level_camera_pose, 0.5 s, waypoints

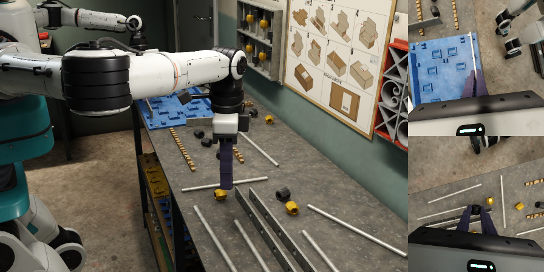R 38 463 742, 0 100 0, 10 0 99, 25. L -220 491 1346, 9 94 -32, -96 0 -29, 5. Base. Camera 552, -1 43 90, 100 2 0
R509616435500600500510500599025 L445623587509594468404500471005 B500500500

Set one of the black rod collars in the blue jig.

R509616435500600500510500599000 L445628587510594467404500471004
